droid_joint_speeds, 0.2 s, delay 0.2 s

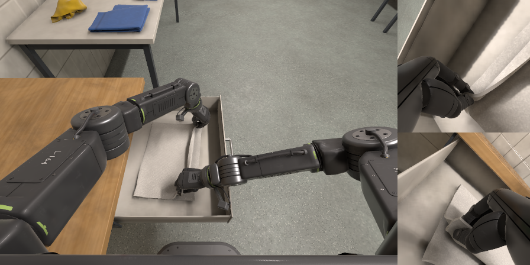R joints 62 32 -112 110 36 -18 18, 327 46 713, 2 22 -98, 8 97 22, 0, tips 15 39 102, 16 50 106, 4 44 104, -11 43 103, -23 43 92. L joints 65 4 -87 42 82 -57 -64, 596 11 713, 20 33 -92, 8 93 35, 0, tips 15 -41 102, 19 -48 106, 3 -43 103, -10 -40 102, -23 -42 91. Torso joints 675. Base. Head 0 55. Camera 126 0 1334, 57 0 -82, 0 -100 0

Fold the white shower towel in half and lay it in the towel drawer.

[0.00, -0.01, -0.01, -0.03, 0.01, 0.02, -0.01, 1.00, 0.000, 0.000, 0.000, 0.000, 0.000, 0.000, 0.000, 0.000, 0.000, 0.000, 0.000, 0.000, 0.000, 0.000, 0.000, 0.00, -0.01, 0.00, 0.00, -0.01, 0.00, 0.01, 1.00, 0.000, 0.000, 0.000, 0.000, 0.000, 0.000, 0.000, 0.000, 0.000, 0.000, 0.000, 0.000, 0.000, 0.000, 0.000, 0.000, 0.000, 0.000, 0.00, 0.00, 0.00]
